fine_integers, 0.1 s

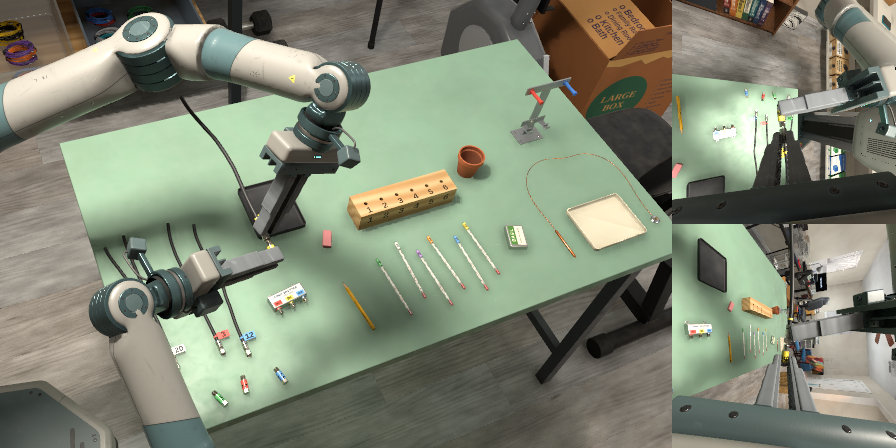R 621 -3 1109, 86 40 -32, 38 -10 92, 12. L 622 50 1128, -42 -26 -87, -81 -33 49, 9. Camera 473 -627 2071, 22 56 -80, 97 -22 11
62120,-310,110935,14196,16939,14357,1183,62212,4999,112814,22183,-14597,-2962,912

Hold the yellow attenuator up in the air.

62111,-281,110943,14190,16940,14358,0,62325,4662,112728,22219,-14562,-3003,0
